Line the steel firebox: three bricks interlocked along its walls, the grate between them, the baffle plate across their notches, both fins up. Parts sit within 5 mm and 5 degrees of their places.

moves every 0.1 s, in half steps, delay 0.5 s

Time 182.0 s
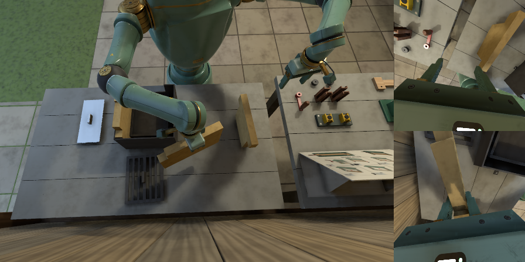C569 R492662306500600496447503585030e428624342 L586661356500600502403501476075e613617419

R447484600497434503500 L428550458498510500500
R448486598497436503500 L444540468498506500500
R451490591497440503500 L462526477498504500500
R469506562498460501500 L482512489
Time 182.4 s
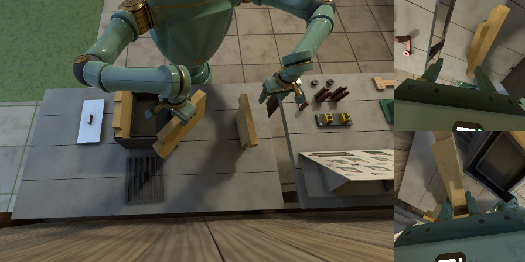C569 R480652327501600494413504549030e413619347 L567675345500600501401501483075e603625406

R486520532500480502500
R497516512
hold
hold
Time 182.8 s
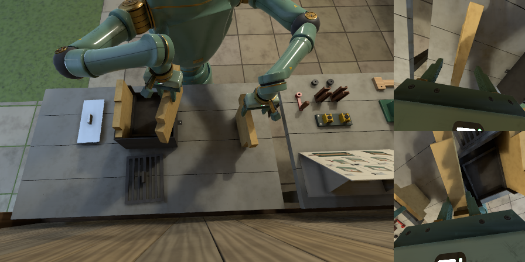C569 R470651346502600492400502505030e400619353 L555683337501600501401501488075e593630398

R500492502
hold
hold
hold
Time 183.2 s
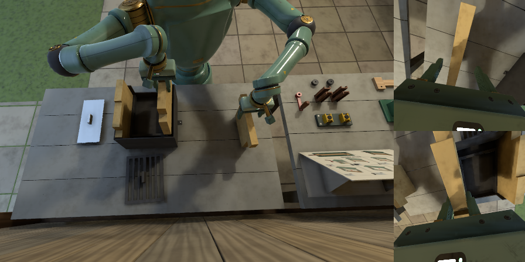C569 R468655350501600492400501496030e398621354 L555684337501600501401501489075e593631398

L500498502
hold
L501498502
hold
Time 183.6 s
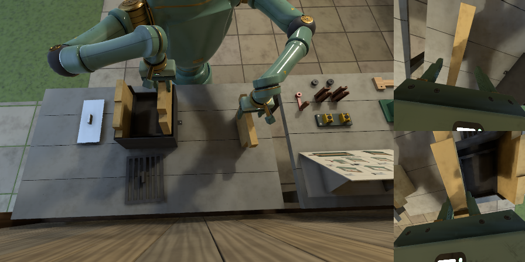C569 R468655350501600492400501497030e398621354 L555684337501600501401501489075e593631398

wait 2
R497504503496500499500
R497516503496500501500 L500498502
R498520510
R499520512
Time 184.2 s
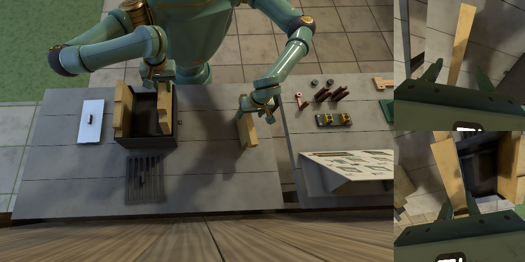C569 R468655350501600492400501497030e398621354 L555684337501600501401501489075e593631398

R500520510
R501522506504500501500
R504528501506500499500
R505536497508500500500
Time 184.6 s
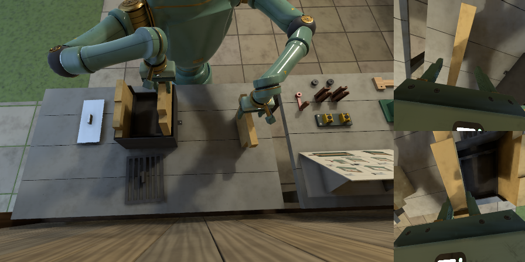C569 R467659350501599490400501497030e397623355 L555684337501600501401501489075e593631398

R507544496510500500500
R510552494512500501500
R507556496
R504552499
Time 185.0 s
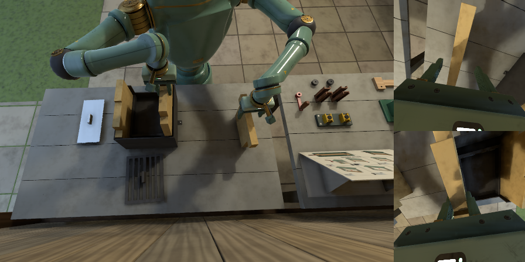C569 R468665351501600492400501497030e397626354 L555684337501600501401501489075e593631398

R501544502
R499538504
R500528502
R500518502
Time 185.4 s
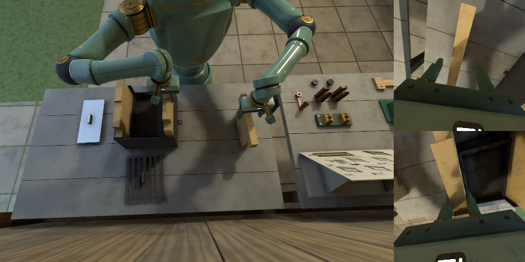C569 R469677349500600498400500497030e398632353 L555684337501600501401501489075e593631398

R501506502
R501504502500500500522
R501504502
hold
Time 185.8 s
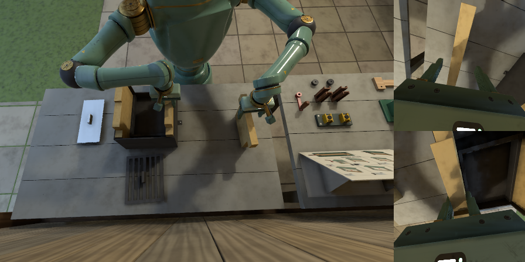C569 R469687349500600498400500497030e397637353 L555684337501600501401501489075e593631398

hold
hold
hold
R500486502 L503510503
